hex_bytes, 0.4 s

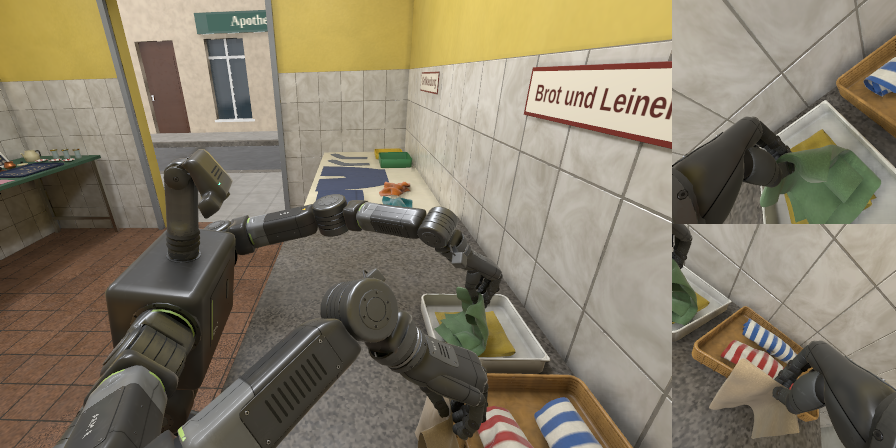R 150 426 314, 14 99 -1, 99 -14 -7, 0, tips 16 36 124, 21 51 126, 5 50 125, -13 47 122, -27 49 109. L 331 499 643, 6 100 0, -100 6 4, 0, tips 15 -38 125, 22 -52 126, 4 -52 126, -13 -47 122, -27 -49 109. Base. Camera 604, -1 41 91, 100 3 0

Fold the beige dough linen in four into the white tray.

800800800800800800FFF80080080080080080080080080080080080080080080082298C56C7D58007FCFEE800800800800800800800800800800800800800800800800800800
